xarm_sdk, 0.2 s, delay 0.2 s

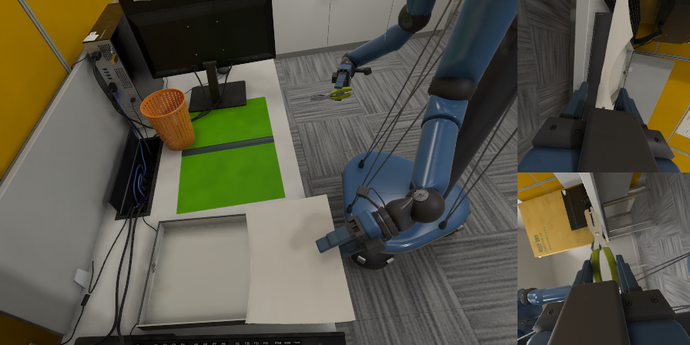R 305 -138 735, 25 97 -1, -6 1 -100, 45. L 357 556 803, 85 34 -40, 40 7 91, 56. Base. Camera 402 849 1436, 18 -62 -76, -98 -14 -11
right.set_servo_cartesian([305.4, -137.9, 735.4, -90.4, 3.7, -14.6])
right.set_gripper_position(403)
left.set_servo_cartesian([356.8, 556.0, 803.4, 113.9, -4.5, 110.1])
left.set_gripper_position(503)
base.move(0.0, 0.0, 0.0)

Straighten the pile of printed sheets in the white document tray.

right.set_servo_cartesian([305.1, -137.8, 735.5, -90.3, 3.7, -14.6])
right.set_gripper_position(332)
left.set_servo_cartesian([356.3, 556.2, 804.0, 113.9, -4.4, 110.0])
left.set_gripper_position(141)
